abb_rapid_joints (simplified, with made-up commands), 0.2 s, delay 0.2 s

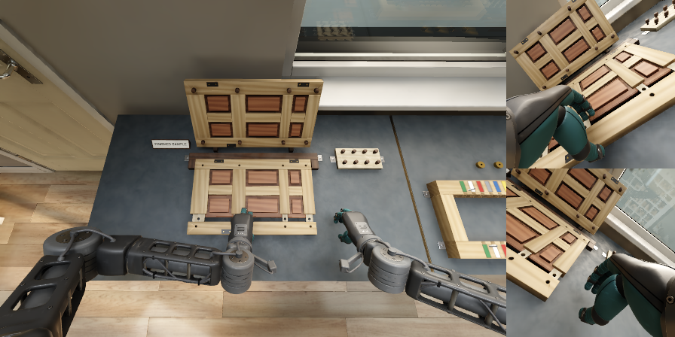R joints -10 82 -49 140 -7 -56 89, 289 -277 78, 0 0 -100, 100 0 0, 33, tips 15 21 124, 24 68 126, 7 70 125, -10 40 66. L joints 36 30 -98 124 -6 -94 96, 288 19 58, 2 0 -100, -100 0 -2, 54, tips 15 -12 124, 24 -82 126, 6 -82 126, -10 -41 61. Torso joints 426. Base. Head 0 69. Camera 216 -1 785, 36 0 -93, 0 -100 0
T_ROB_R: MoveAbsJ [-10.0,81.6,-48.7,140.2,-7.4,-56.3,88.7], v10, fine, tool0;
T_ROB_R: g_MoveTo 32.6;
T_ROB_R: Set_thumb [15.1,21.5,124.5];
T_ROB_R: Set_index [23.7,68.3,125.7];
T_ROB_R: Set_middle [6.6,69.8,125.3];
T_ROB_R: Set_ring [-9.8,40.0,65.9];
T_ROB_L: MoveAbsJ [36.1,30.3,-97.7,124.5,-5.7,-94.4,96.4], v10, fine, tool0;
T_ROB_L: g_MoveTo 54.5;
T_ROB_L: Set_thumb [15.1,-12.4,124.4];
T_ROB_L: Set_index [24.2,-81.8,125.8];
T_ROB_L: Set_middle [6.4,-82.0,125.5];
T_ROB_L: Set_ring [-9.9,-40.9,61.4];
Set_torso [426.3];
Set_base [0.0,0.0,0.0];
Set_head [0.0,68.7];

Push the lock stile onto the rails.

T_ROB_R: MoveAbsJ [-9.8,61.8,-55.1,141.8,-15.5,-71.9,78.6], v400, fine, tool0;
T_ROB_R: g_MoveTo 17.2;
T_ROB_R: Set_thumb [15.1,28.9,124.5];
T_ROB_R: Set_index [23.7,58.5,125.8];
T_ROB_R: Set_middle [6.6,61.6,125.3];
T_ROB_R: Set_ring [-9.9,40.0,66.0];
T_ROB_L: MoveAbsJ [35.6,47.0,-101.8,136.8,-10.6,-90.6,98.1], v400, fine, tool0;
T_ROB_L: g_MoveTo 51.2;
T_ROB_L: Set_thumb [15.1,-13.4,124.4];
T_ROB_L: Set_index [24.0,-79.5,125.8];
T_ROB_L: Set_middle [6.4,-80.1,125.1];
T_ROB_L: Set_ring [-9.9,-40.2,65.3];
Set_base [0.0,0.1,0.0];
